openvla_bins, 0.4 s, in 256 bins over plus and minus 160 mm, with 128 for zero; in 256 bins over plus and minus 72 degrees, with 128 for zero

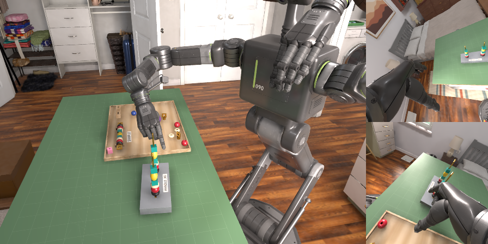R -79 56 960, 31 79 53, 18 50 -85, 70, tips 15 -11 124, 15 105 124, 6 43 74, -10 40 66, -21 39 60. L 233 -98 568, 1 86 51, 77 -33 55, 96, tips 15 12 123, 21 -106 124, 4 -106 125, -13 -107 122, -28 -104 102. Base. Camera 643, 0 -86 -51

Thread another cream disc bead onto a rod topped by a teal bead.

132 124 150 128 128 128 155 128 136 128 128 119 129 128 128 128 128 128 128 128 128 128 128 129 128 128 128 128 255 128 128 128 128 128 128 128 128 128 128 128 128 128 128 128 128 128 128
